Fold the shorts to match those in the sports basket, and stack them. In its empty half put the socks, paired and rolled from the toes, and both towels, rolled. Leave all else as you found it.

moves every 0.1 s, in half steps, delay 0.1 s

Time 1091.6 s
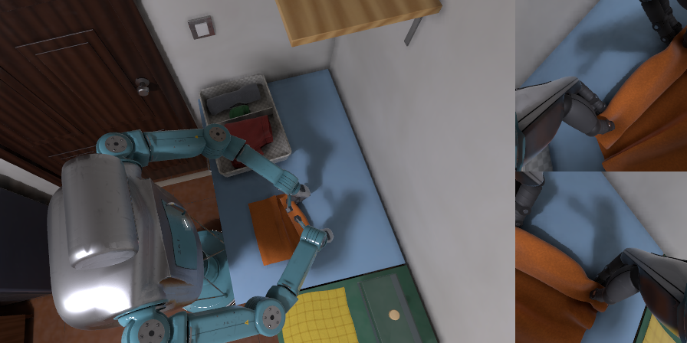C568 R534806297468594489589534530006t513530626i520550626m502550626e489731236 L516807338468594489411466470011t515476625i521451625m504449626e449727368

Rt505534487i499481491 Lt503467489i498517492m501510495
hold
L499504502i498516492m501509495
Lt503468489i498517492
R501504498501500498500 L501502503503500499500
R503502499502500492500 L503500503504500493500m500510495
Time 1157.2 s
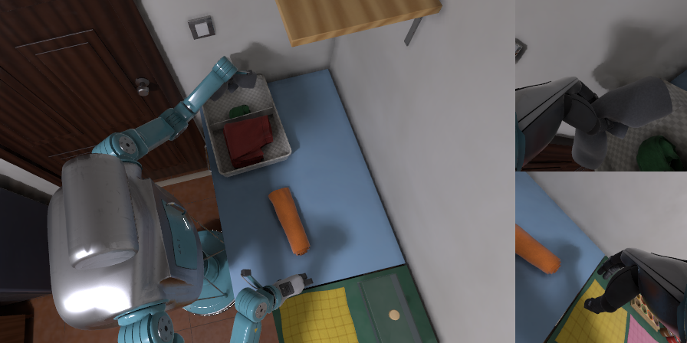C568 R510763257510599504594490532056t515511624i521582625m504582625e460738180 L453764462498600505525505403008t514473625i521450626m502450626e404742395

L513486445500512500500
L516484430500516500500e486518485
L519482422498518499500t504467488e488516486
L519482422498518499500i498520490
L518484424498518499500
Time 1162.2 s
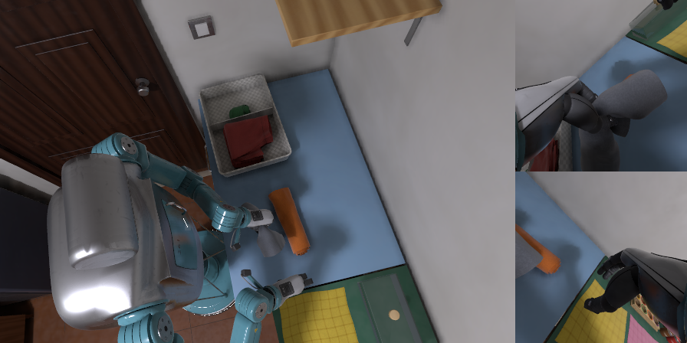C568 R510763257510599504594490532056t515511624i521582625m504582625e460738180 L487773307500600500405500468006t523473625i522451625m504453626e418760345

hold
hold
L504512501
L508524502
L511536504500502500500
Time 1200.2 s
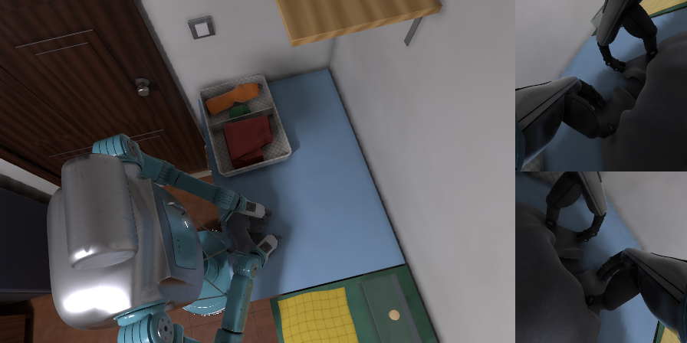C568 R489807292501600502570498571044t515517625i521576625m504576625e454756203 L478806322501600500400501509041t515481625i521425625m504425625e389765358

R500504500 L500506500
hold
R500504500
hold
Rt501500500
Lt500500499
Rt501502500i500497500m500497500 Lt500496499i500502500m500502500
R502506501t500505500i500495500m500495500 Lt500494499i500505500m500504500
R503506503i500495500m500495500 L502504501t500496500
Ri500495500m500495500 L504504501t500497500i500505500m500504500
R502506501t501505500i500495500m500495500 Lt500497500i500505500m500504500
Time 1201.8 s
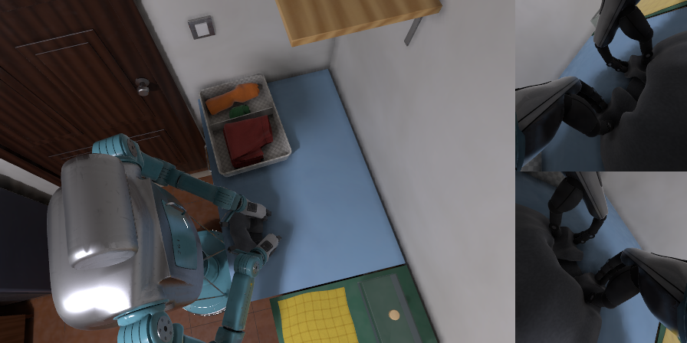C568 R490807294501600502570498571027t515523625i521565625m504565625e455756204 L480807322502600500400502509025t515475624i521435625m504434625e390765357

R502506501t500506500i500495500m500495500 L504506501t500496500i500505500m500504500
R504506501t500507500i500494500m500495500 L504506501t500496500i500505500m500504501
R504506501t501507500i500494500m500495500 L504506501t500495500i500506500m500504501
R504506501t501507500i500494500m500495500 L502506501t500495500i500506500m500504500
R504506501t500508499i500494500m500495500 L502506501t500495500i500506500m500505500
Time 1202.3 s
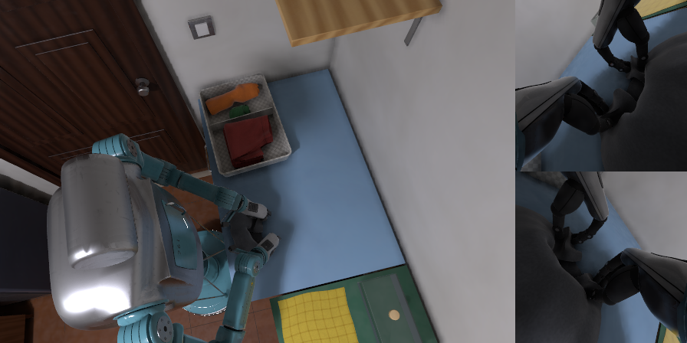C568 R491807294501600502570498571011t515531625i521557626m504557625e455756205 L481807322502600500400502509013t515470624i521443626m504440626e391765357

R503506503t500509499i500493499m500495500 L502506501t500495500i500507499m500505500
Rt500504499i500493499m500494500 L504506499t500495500i500507499m500505500
R504506501i500493498m500494500 Lt500494500i500506499m500505500
Rm500494499 L502506501t500498500m500505500
R502506501t502515496i499493497m500497498 L502508501m500505500
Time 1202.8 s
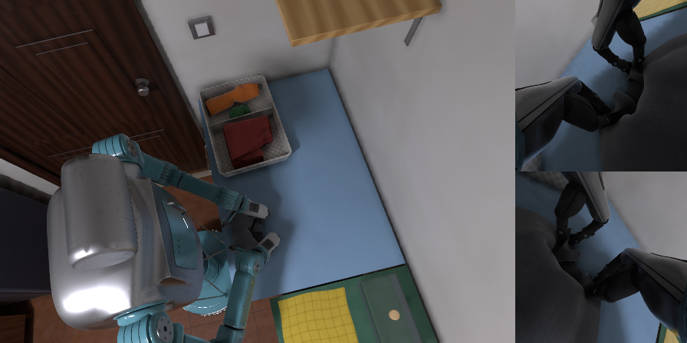C568 R491807295501600502570498571004t514532625i522551626m504550626e456756206 L481807322502600500400502509004t515467625i521450626m504447626e392765357

Rt503525492i498488495m500495496 Li500502500m500506500
Rt504533487i498483492m501492495 L499506502t502485496i499507498m500503498
Rm501491495 Lt503475492i498513495m500506496
Lt504467487i497518491m501508494
R501506498 Li498518491
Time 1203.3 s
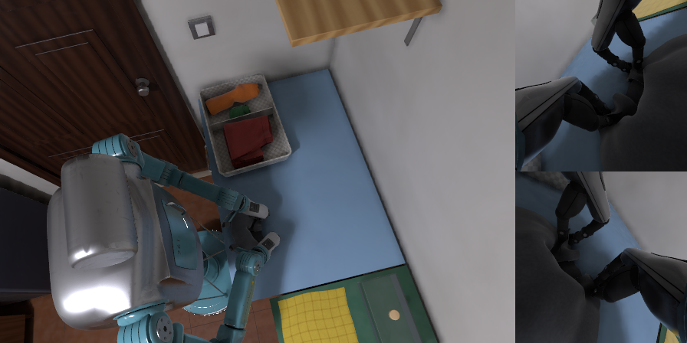C568 R491807295501600502570498571002t513534625i519550625m505552626e456756206 L482807322502600500400502509002t514467625i521451625m504450626e392765357

Ri500482492
L500506500
hold
hold
R501502496500504500500t504531487 L501502503500498500500
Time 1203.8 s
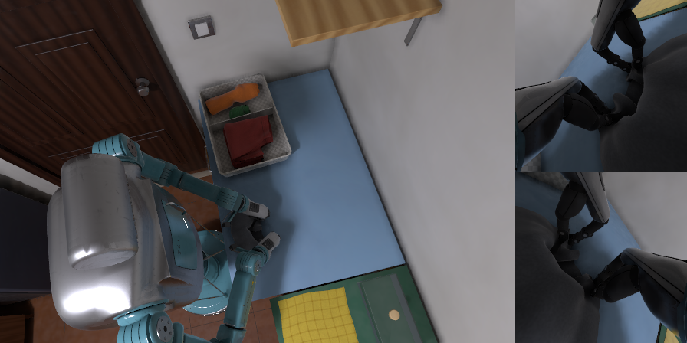C568 R491807295501600502570498571001t514534625i521549625m505552626e456756206 L482807322502600500400502509000t514466625i521451625m506450625e392765357

R504496495497510501500 L501496504500494500500
R506488494497514501500 L501488509499488502500
R508480494497518501500 L503480511499486502500
R509478492497518501500 L503476511500484500500e506500496
R509478490499516502500 L503478511502486501500e509500505
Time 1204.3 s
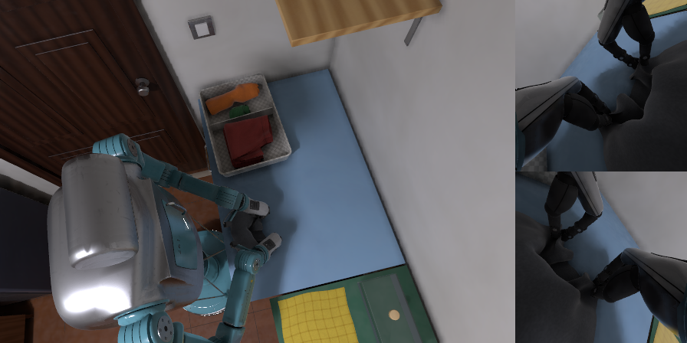C568 R493804294500600500578500563001t514534625i521549625m505552626e455757207 L482804324501600499400501501000t514466625i521451625m506450625e392765355

R510478489500514500500 L504480514502488501500e512498508
R510480489500514500500 L504480514500488500500e510498507
R508480488500516500500 L502480513500486500500e508498502
R508480488500516500500 L502480513500486500500m499508495
R511480487498514499500 L505480512500488500500
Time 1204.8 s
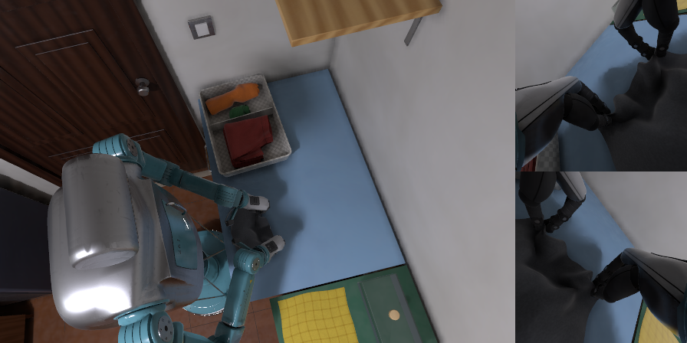C568 R495798290500600500586500551001t513534625i521549625m505552626e454758207 L483798328501600500401501487000t514466625i521451625m505450625e394765356

R513482487498514499500 L505482512500488500500e513498506
R513482487500514500500 L506482514500488500500e517496514
R513484487500514500500 L503484516500488500500e515494513
R511486487500512500500 L503486511500490500500e511496506
R507490490500508500500 L504490508502492501500
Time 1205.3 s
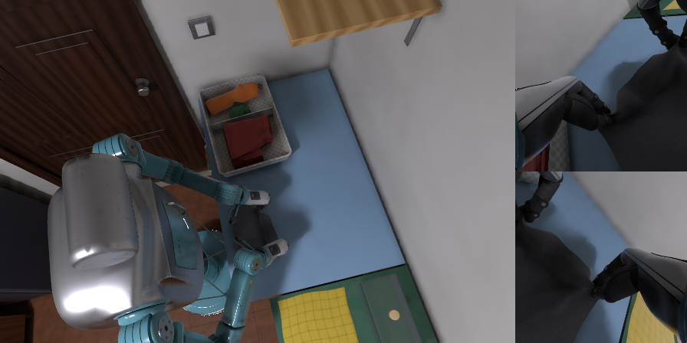C568 R499793287500600500592500540001t513534625i521549625m505552626e454758208 L484793331501600500403501477000t514466625i521451625m504450625e397764359

R504496495500504500500 L503494505
hold
R500500500
hold
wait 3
R501488498 L498488499498498499500
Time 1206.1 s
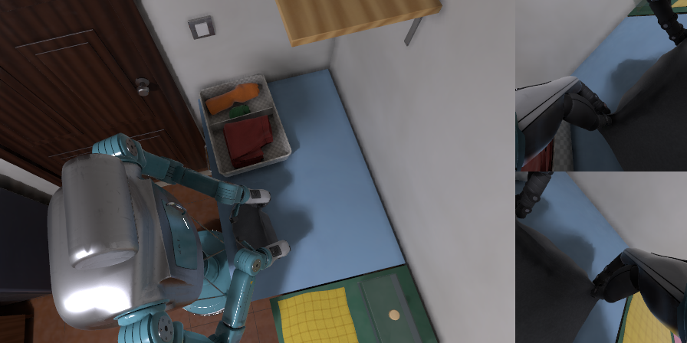C568 R499793286500600500592500538001t513534625i521549625m505552626e454758208 L484793332500600500403500475000t513465625i521451625m504450625e397764358

R499472497500502500500 L498474499
R499456496500504500500 L498456499500496500500
R497446495 L496444501e529492509
R497438495500504500500 L496440501499496502500e538488520
R496438494499506502500 L494440500499494502500e536490512
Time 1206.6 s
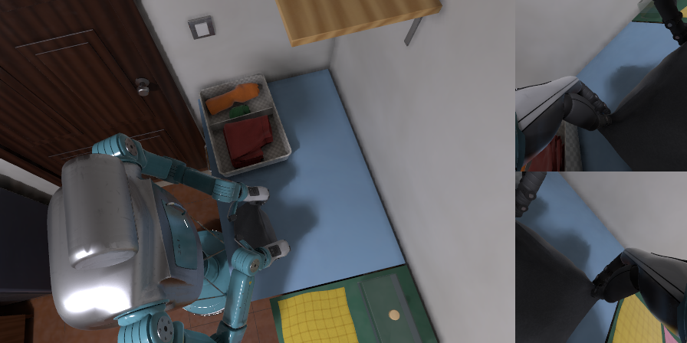C568 R499783285500600500593500536001t513534625i521549625m505552626e456757209 L483783331501600500404501473000t513465625i521451625m504450625e400764358

R496438494 L494440498e537490503
R496438494498504499500 L494438498499496502500e543484512
R494440494498504499500 L494438498499496502500e545482510
R496442494499504502500 L492442498501496503500e542486501
R495452496 L492452498e537486501
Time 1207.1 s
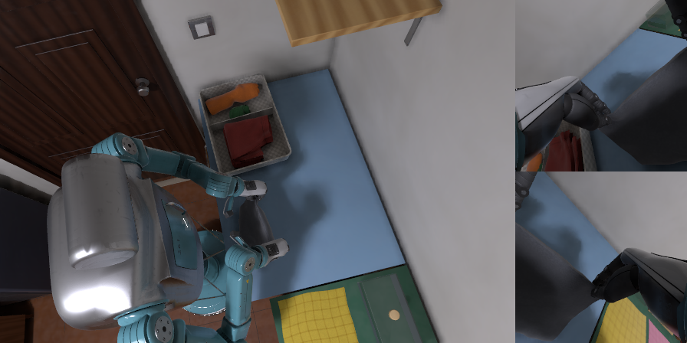C568 R497765284500600500595500532001t513534625i521548625m505552626e463755215 L481765331500600499405500468000t513465625i521451625m504450625e413759361

R495462496 L497462497499500502500e543470535
R497468497 L500464494498502499500e565436586
R496468501e534480505 L497468497500500500500e581392621
R496462501499500502500e582432474 L492466504501498504500e571390598
R495458496499500504500e603400460 L491460503e557402565
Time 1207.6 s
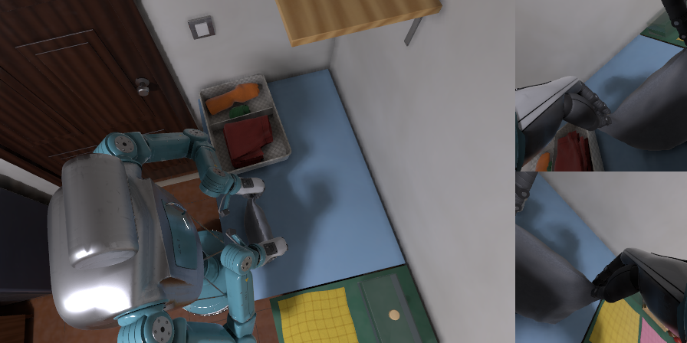C568 R496755284499600500595501532001t513534625i521548625m505552626e473748215 L480756330499600500405499468000t513465625i521451625m504450625e429741381

R493454489e593394465 L491454495497500503500e551408544
R490448493499500504500e576396478 L489446494497500503500e547404536
R487442494499500504500e563396487 L489440496499500504500e542402526
R487438494499500504500e551402493 L487438496499500504500e536406518
R486438491499500504500e539410496 L487440494499500504500e532414512
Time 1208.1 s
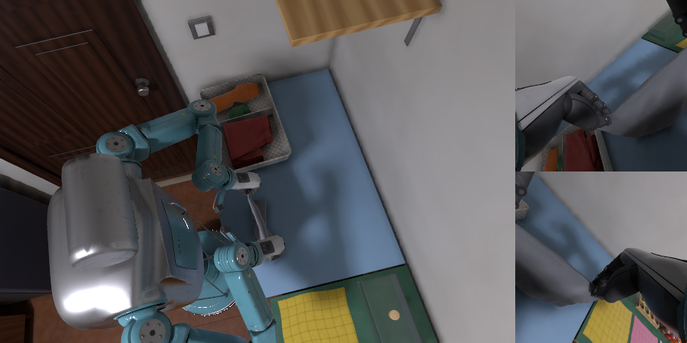C568 R493741281498600498595503532001t513534625i521548625m505552626e492721210 L477741329497600499405497468000t513465625i521451625m504450625e440716389

R485440493498500506500e532416498 L487440494499500504500e525420508
R485440493e523420499 L487440496498500506500e519420506
R485440493500500506500e519422500 L485438495498500506500e513418506
R485438493499500508500e514420496 L485440495498500506500e506416506
R485438493498500508500e508416494 L485440495498500508500e501414504
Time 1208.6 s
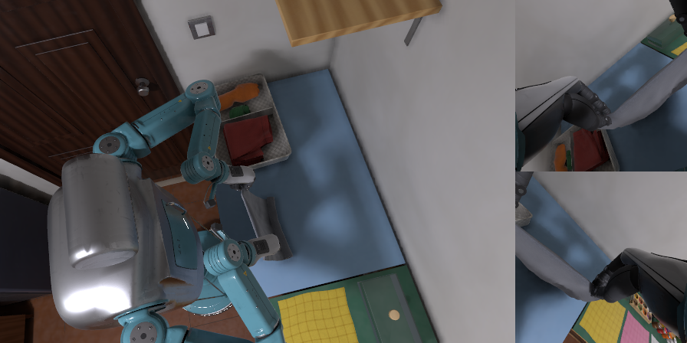C568 R489726279493600498595507531001t513534625i521548625m505552626e498700210 L473726327493600497406493468000t513466625i521451625m504450625e445695391

R483438493498500508500e502414492 L483440495498500508500e494414504
R482440492498500508500e497416491 L481440494498502508500e489414503
R482442492497500510500e491418489 L481442494498502508500e480414502
R481442494498500508500e485418487 L481442494498500508500e477416501
R477442493498500508500e481420486 L479442493498500508500e471418499
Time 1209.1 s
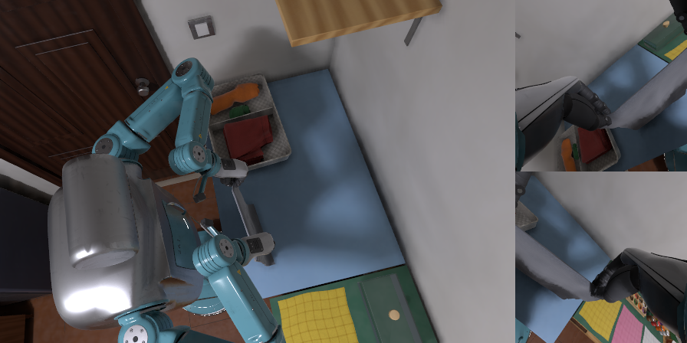C568 R484710277487599495594514531001t513534625i521548625m505552626e497678208 L468710326487599495406486468000t513466625i521451625m504450625e441672391

R475444492497500510500e476426484 L475444492497500510500e469422498
R473446491496498511500e472430483 L473446491496500511500e465426497
R471448491496498513500e470432482 L471448491496500511500e461432496
R470452490496500511500e468440483 L471452491496502511500e464442495
R475462492497500510500e471452486 L475462492497502510500e478464495
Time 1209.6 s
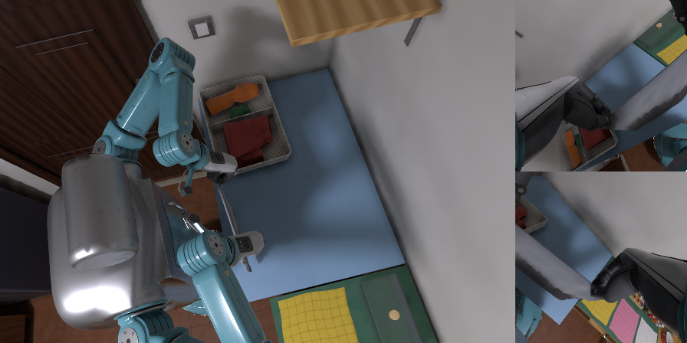C568 R477697275479597492592522531001t513534625i521548625m505551626e491663205 L461697323479597492408478468000t513466625i521451625m504450625e434656390

R483474495e478466489 L483476495498500506500e490484497
R494488498501500504500e488484492 L492490498e496494499
hold
hold
hold
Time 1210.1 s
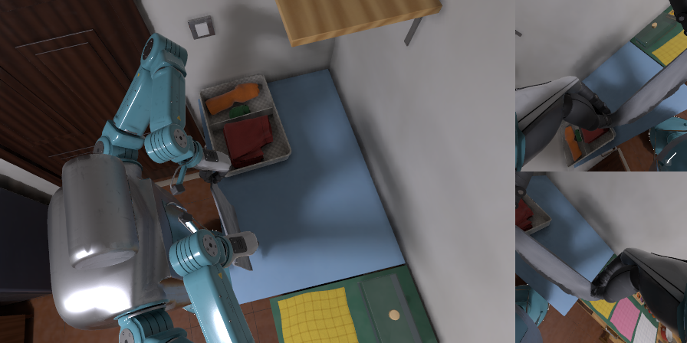C568 R474693274475597492592526531001t513534625i521548625m505551626e487655203 L458693322476597491409474469000t513466625i521451625m504450625e431651389

hold
hold
hold
hold
hold
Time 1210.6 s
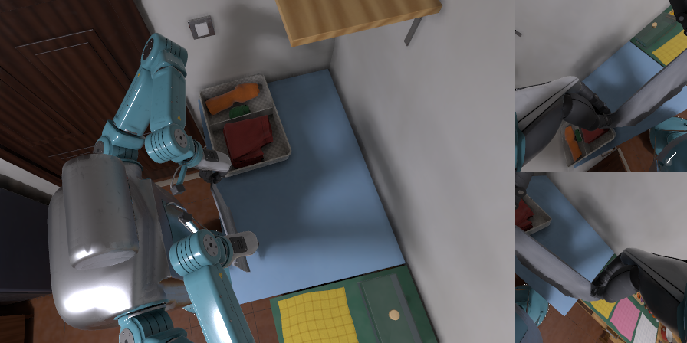C568 R474693274475597492592526531001t513534625i521548625m505551626e487655203 L458693322476597491409474469000t513466625i521451625m504450625e431651389

hold
hold
R501502498
R500514500 L502514501
R499528502 L502528501
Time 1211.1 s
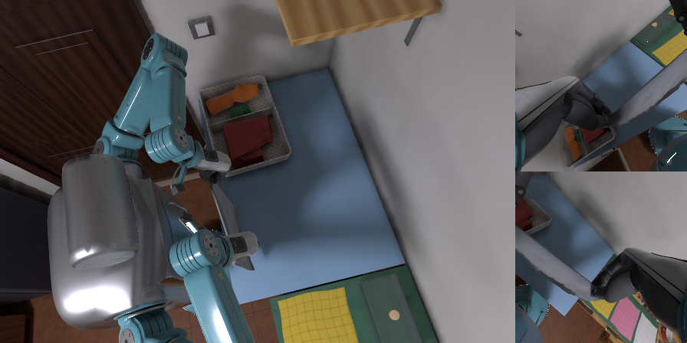C568 R474693274475597492592526531001t513534625i521548625m505551626e487655203 L458693322476597491409474469000t513466625i521451625m504450625e431651389

R501544503 L504544501500502500500
R507554504501500498500 L508554502
R519556506502500494500 L519556506501500496500
R530552510503500490500 L532550510503500490500
R542548513503500490500 L544546514504500489500
